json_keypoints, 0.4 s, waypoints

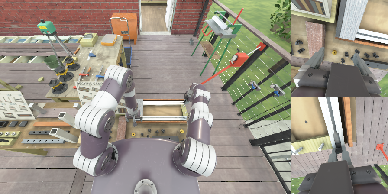R 566 -401 52, 1 0 -100, 100 0 1, 19. L 342 83 144, 0 1 -100, 1 -100 -1, 94. Base. Head 0 55. Camera 16 -3 923, 57 0 -82, 0 -100 0
{"right": {"points": [564.6, -400.6, 172.2, 546.9, -401.3, 52.0, 585.6, -401.2, 52.5]}, "left": {"points": [342.2, 81.9, 264.2, 342.8, 25.6, 143.9, 341.9, 139.5, 144.5]}, "base": [0.0, 0.0, 0.000], "head": [0.000, 0.958]}

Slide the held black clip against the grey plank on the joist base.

{"right": {"points": [563.9, -399.7, 172.5, 555.6, -400.5, 52.3, 575.6, -400.5, 52.6]}, "left": {"points": [251.1, 203.1, 262.8, 251.9, 147.7, 142.1, 250.0, 261.6, 143.6]}, "base": [0.1, 0.3, 0.000], "head": [-0.001, 0.958]}
